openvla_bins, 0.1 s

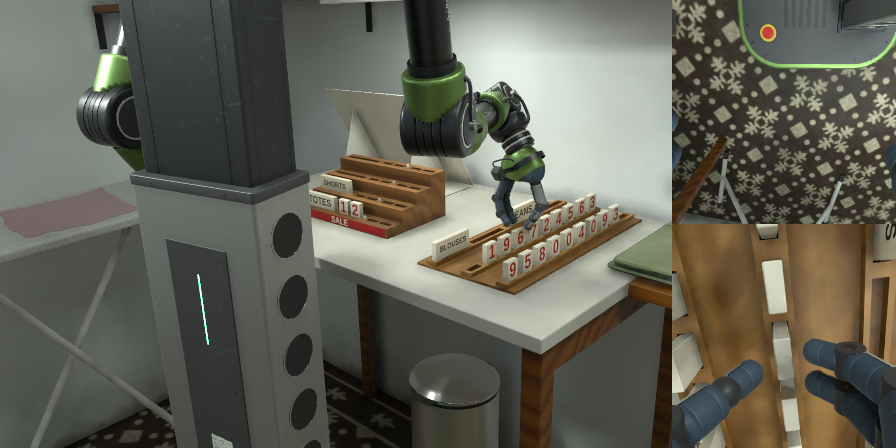R 372 -8 1378, 3 93 36, -66 -25 71, 25, tips 0 -22 145, 12 21 146, -12 20 147. L -200 198 1383, 8 94 34, -66 31 -69, 126, tips 0 75 145, 12 -74 147, -12 -74 147. Base. Camera 1398, -7 -94 -33

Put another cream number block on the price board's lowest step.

128 132 129 128 128 128 30 128 128 128 128 128 128 128 128 128 128 128 128 128 128 128 255 128 128 128 128 128 128 128 128 128 128 128 128
